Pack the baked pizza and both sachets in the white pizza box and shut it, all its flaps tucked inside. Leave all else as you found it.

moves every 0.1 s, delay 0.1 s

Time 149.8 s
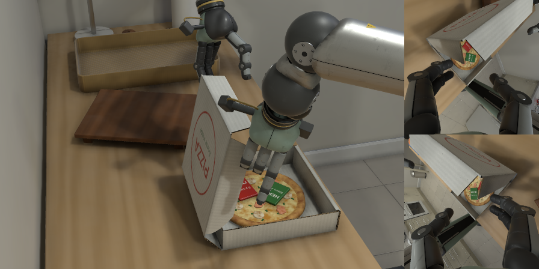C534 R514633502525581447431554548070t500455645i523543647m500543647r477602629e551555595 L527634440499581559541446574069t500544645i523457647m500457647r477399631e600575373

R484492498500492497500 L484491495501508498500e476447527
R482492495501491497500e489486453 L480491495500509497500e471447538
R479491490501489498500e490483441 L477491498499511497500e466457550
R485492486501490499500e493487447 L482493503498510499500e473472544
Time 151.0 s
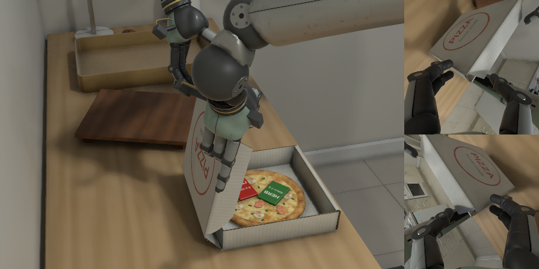C534 R503629495540581456424556534070t500455645i523543647m500543647r477602629e545546565 L515629442516581557553444564069t500544645i523457647m500457647r477399631e583546397

R508500499499509501500 L506500506500491501500
R510499498499515501500 L507499509501485502500
R510498495499518502500 L506499510501482502500
R508499492498521502500 L504499510501480502500
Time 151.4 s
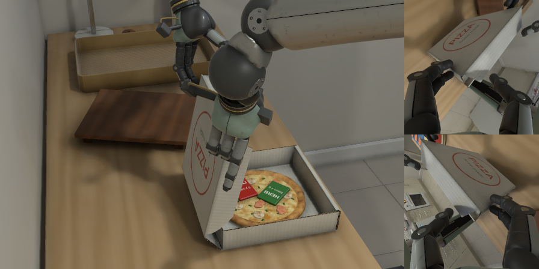C534 R505629494531581450430555545070t500455645i523543647m500543647r477602629e546548575 L516629444506580559544445571069t500544645i523457647m500457647r477399631e588549389

R505499489498523501500 L500499512501477501500
R504499488498524500500m500498500 L498499513501476501500
R503499488498521500500m500495500 L497499512501479501500m500505500
R505499490498515501500m500491500 L500499511501486501500m500509501
